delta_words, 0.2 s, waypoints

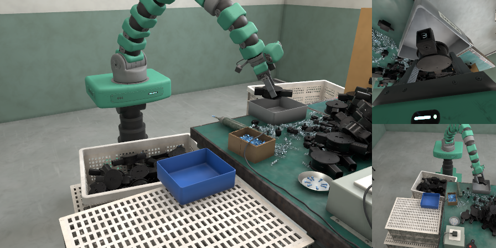R 332 369 1171, 49 86 -12, 24 0 97, 75. Camera 473, 0 40 92, 100 0 0

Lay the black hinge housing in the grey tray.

R right 15 down 21 near 3 close 10
